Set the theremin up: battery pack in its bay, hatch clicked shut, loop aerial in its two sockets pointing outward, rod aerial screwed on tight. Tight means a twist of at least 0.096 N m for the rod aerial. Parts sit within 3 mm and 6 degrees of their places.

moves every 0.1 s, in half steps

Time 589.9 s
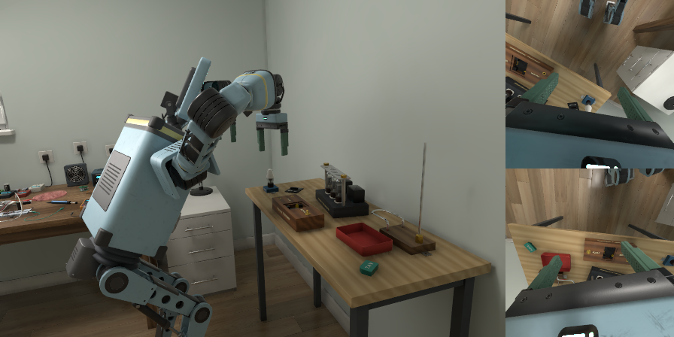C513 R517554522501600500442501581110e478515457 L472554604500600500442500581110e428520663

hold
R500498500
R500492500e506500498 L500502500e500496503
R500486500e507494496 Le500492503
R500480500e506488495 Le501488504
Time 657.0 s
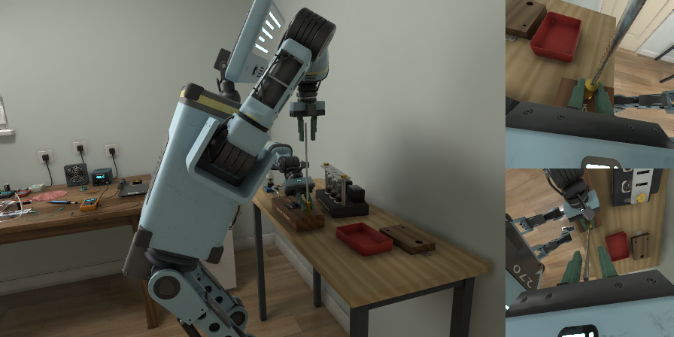C513 R548547532499600500598501519031e539473458 L548611530520562424403500475019e503559639

L498504501502538499500
L498504501502540499500
L498504501502544499500
L498502501500538500500
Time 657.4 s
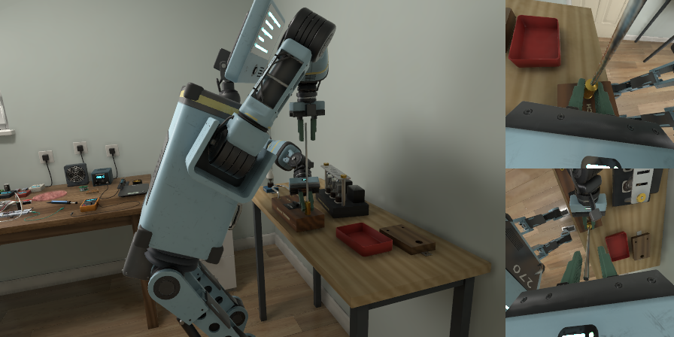C513 R548547532499600500598501519031e539473458 L547611530496562421400500505019e506562635

L501502502500526500500
L501502502502518499500
L501502502502514499500
hold
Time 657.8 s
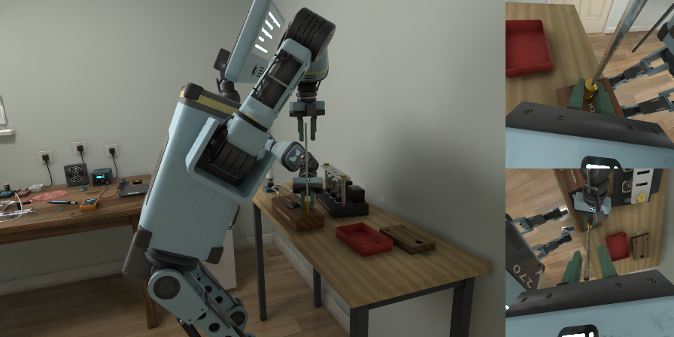C513 R548547532499600500598501519031e539473458 L546611530484562423402500519020e509563633

hold
L500500500500500500500
hold
hold
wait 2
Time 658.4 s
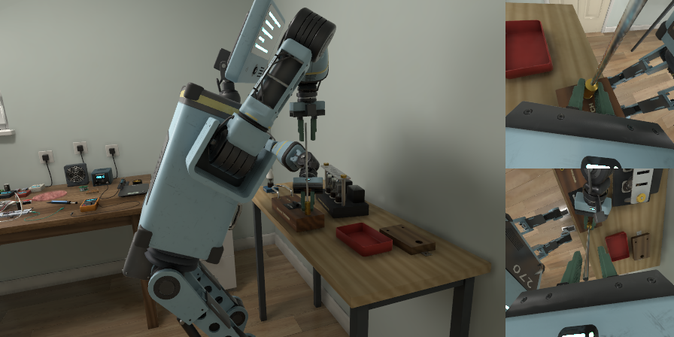C513 R548547532499600500598501519031e539473458 L546611530484562423402500520019e509563632

L500500500500500500526
hold
hold
hold
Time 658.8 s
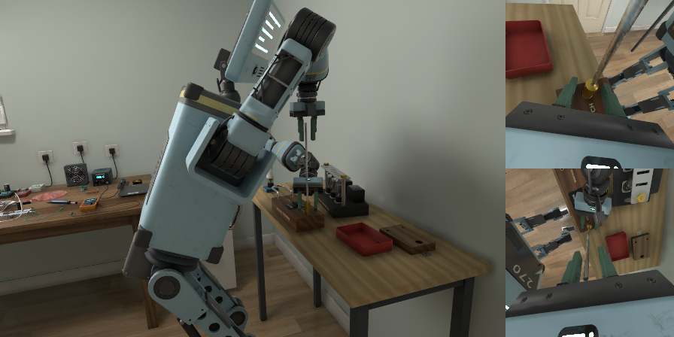C513 R548547532499600500598501519031e539473458 L547610530484562423402500520045e509563632

R500486500500490500500e509506492 L502496509
R500454500500472500500e524516482 L506484523500502500500
R499428498500456500500e536528478 L511474535
R498412494500446500500e542534481 L512468542
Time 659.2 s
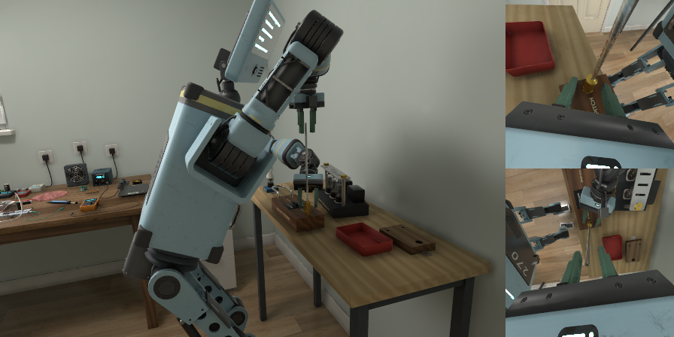C513 R548538532499600500593501537031e544476455 L548607534484562423402500521045e508562634

R491420476501450502500e542538476 L509468542
R479448447501470502500e537536451 L509470536
R473478426500486500500e522526435 L506480526
R474492428 L505488512
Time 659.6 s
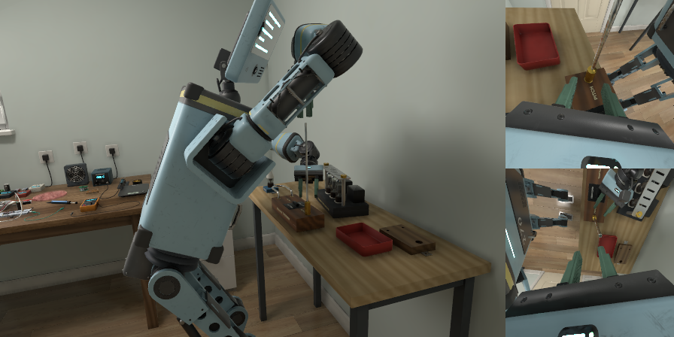C513 R544526522499600501580500560031e551483446 L549601542484562423402500521045e504558638

R481500448
R489500478
hold
hold
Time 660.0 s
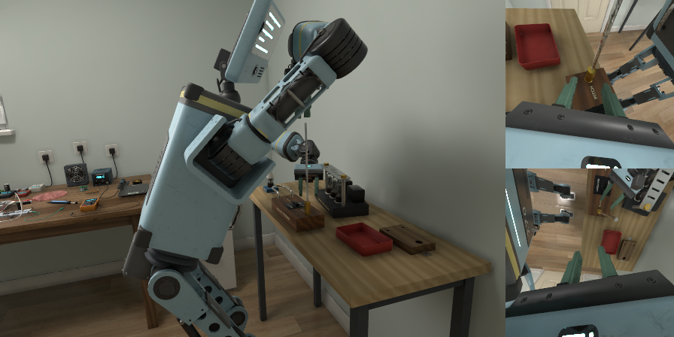C513 R542526515500600500580500560031e551484439 L549601543483562423402500521045e504558638

R500500500
hold
hold
hold
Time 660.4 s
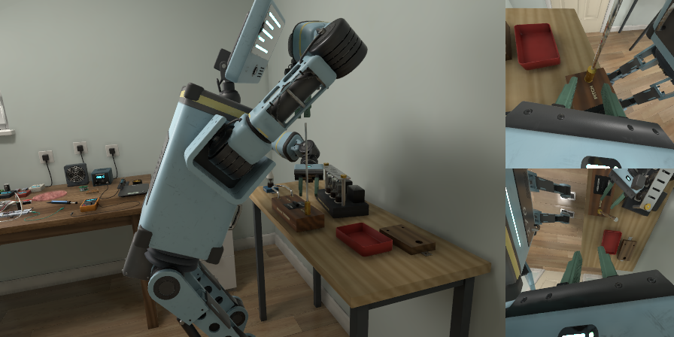C513 R542526515499600500580500560031e551484439 L549601543483562423402500521045e504558638

hold
hold
hold
hold
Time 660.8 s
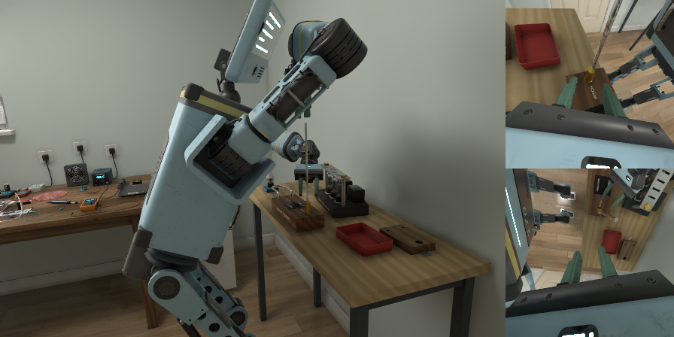C513 R542526515499600500580500560031e551484439 L549601543483562423402500521045e504558638

hold
hold
hold
hold
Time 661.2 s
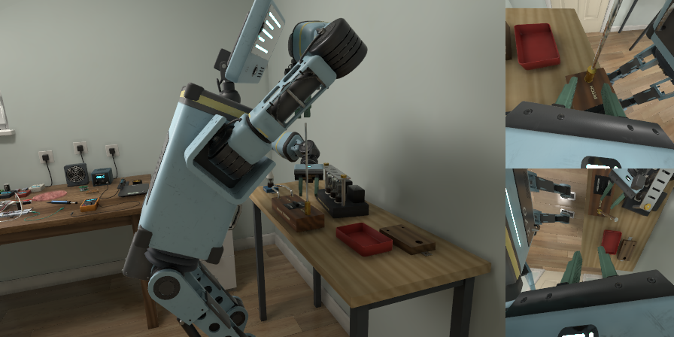C513 R542526515499600500580500560031e551484439 L549601543483562423402500521045e504558638

done
